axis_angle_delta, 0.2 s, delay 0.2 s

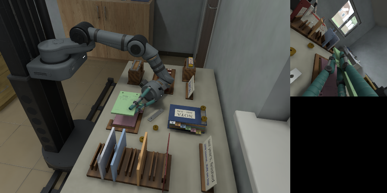R 510 -215 80, -43 -90 0, 1 0 100, 14. Base. Camera 664 -827 655, -12 77 -62, 99 17 2

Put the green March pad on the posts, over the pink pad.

position: 0.0 -0.1 -0.5; rotation: 0.72 -0.69 -0.02 0.8; gripper: 0.0
base: 0.0 0.0 0.0
